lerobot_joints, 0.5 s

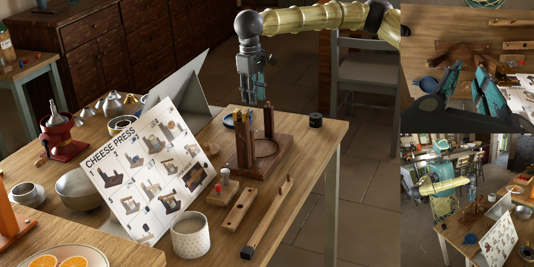R joints 102 37 93 101 102 98 -107, 725 -89 1000, -1 0 -100, 12 99 0, 32. Torso joints 513. Camera -75 1129 1681, 57 -67 -48, -79 -60 -11
{"j1.pos": 102.1, "j2.pos": 37.0, "j3.pos": 93.3, "j4.pos": 101.4, "j5.pos": 102.0, "j6.pos": 98.4, "j7.pos": -107.5, "grip.pos": 28, "t1.pos": 512.8}

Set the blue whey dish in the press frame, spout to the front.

{"j1.pos": 98.4, "j2.pos": 38.4, "j3.pos": 89.6, "j4.pos": 91.0, "j5.pos": 96.6, "j6.pos": 94.4, "j7.pos": -118.0, "grip.pos": 28, "t1.pos": 512.2}
